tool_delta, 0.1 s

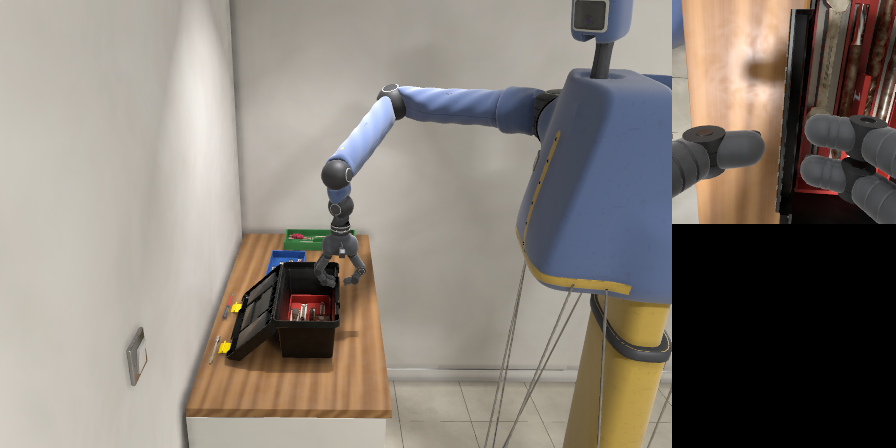R 22 895 1621, 0 100 0, -100 0 -1, 24, tips 0 -24 159, 15 23 160, -15 23 160. Base. Camera 1061, 1 39 92, 100 -1 0

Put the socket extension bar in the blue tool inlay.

R498499519500500500501t500500500i500500500m500501499 B500500500
